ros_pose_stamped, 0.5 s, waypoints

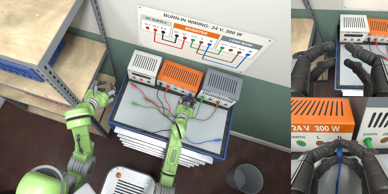R 677 -198 56, 90 -9 -43, -7 -100 5, 0, tips 18 -4 146, 18 5 146, -18 8 145, -18 -8 144. L 506 188 315, 77 0 -64, 0 -100 0, 18, tips 18 17 146, 18 -17 146, -18 -17 146, -18 17 146. Base. Camera 210 -77 1141, 34 10 -93, 30 -95 1
right_pose: {position: {x: 0.6767, y: -0.1983, z: 0.0562}, orientation: {x: 0.844, y: -0.019, z: 0.535, w: 0.039}}
right_gripper: {position: 0.0000}
right_thumb: {thumb_x: 0.0184, thumb_y: -0.0040, thumb_z: 0.1458}
right_index: {index_x: 0.0184, index_y: 0.0054, index_z: 0.1460}
right_middle: {middle_x: -0.0184, middle_y: 0.0080, middle_z: 0.1446}
right_ring: {ring_x: -0.0184, ring_y: -0.0085, ring_z: 0.1445}
left_pose: {position: {x: 0.5056, y: 0.1882, z: 0.3147}, orientation: {x: 0.905, y: -0.001, z: 0.426, w: 0.000}}
left_gripper: {position: 0.0178}
left_thumb: {thumb_x: 0.0184, thumb_y: 0.0170, thumb_z: 0.1462}
left_index: {index_x: 0.0184, index_y: -0.0168, index_z: 0.1464}
left_middle: {middle_x: -0.0184, middle_y: -0.0171, middle_z: 0.1464}
left_ring: {ring_x: -0.0184, ring_y: 0.0170, ring_z: 0.1461}
base: {forward: 0.0000, left: 0.0000, turn_left: 0.000}

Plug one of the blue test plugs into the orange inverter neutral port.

right_pose: {position: {x: 0.6961, y: -0.2045, z: 0.0560}, orientation: {x: 0.841, y: 0.026, z: 0.538, w: 0.045}}
right_thumb: {thumb_x: 0.0184, thumb_y: 0.0245, thumb_z: 0.1267}
right_index: {index_x: 0.0184, index_y: -0.0347, index_z: 0.1148}
right_middle: {middle_x: -0.0184, middle_y: -0.0288, middle_z: 0.1188}
right_ring: {ring_x: -0.0184, ring_y: 0.0275, ring_z: 0.1195}
left_pose: {position: {x: 0.5047, y: 0.1886, z: 0.3150}, orientation: {x: 0.905, y: -0.001, z: 0.425, w: 0.000}}
left_gripper: {position: 0.0177}
left_thumb: {thumb_x: 0.0184, thumb_y: 0.0171, thumb_z: 0.1462}
left_index: {index_x: 0.0184, index_y: -0.0174, index_z: 0.1464}
left_middle: {middle_x: -0.0184, middle_y: -0.0174, middle_z: 0.1465}
left_ring: {ring_x: -0.0184, ring_y: 0.0173, ring_z: 0.1462}
base: {forward: -0.0003, left: 0.0000, turn_left: 0.000}
